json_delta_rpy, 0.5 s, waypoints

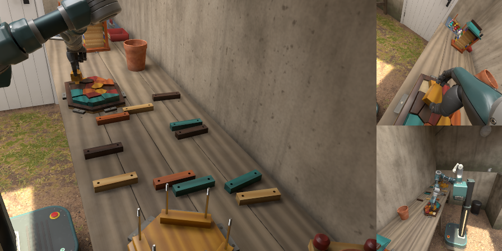R 341 200 103, 1 -1 -100, 21 98 -1, 49, tips 15 12 124, 24 76 126, 7 76 125, -10 42 56, -22 42 51. Base. Camera 144 -1131 625, 43 73 -52, 88 -48 5

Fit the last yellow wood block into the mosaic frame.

{"arm": {"position": {"x": -11.3, "y": 37.3, "z": -9.5}, "rotation": {"roll": 0.7, "pitch": 0.3, "yaw": 14.0}, "grip": 0.36, "thumb": {"thumb_x": 0.5, "thumb_y": 10.7, "thumb_z": -0.8}, "index": {"index_x": 0.0, "index_y": -5.3, "index_z": -1.3}, "middle": {"middle_x": -0.4, "middle_y": -6.5, "middle_z": -1.9}, "ring": {"ring_x": -0.1, "ring_y": -0.7, "ring_z": 0.2}, "little": {"little_x": 0.7, "little_y": -0.8, "little_z": 0.7}}}
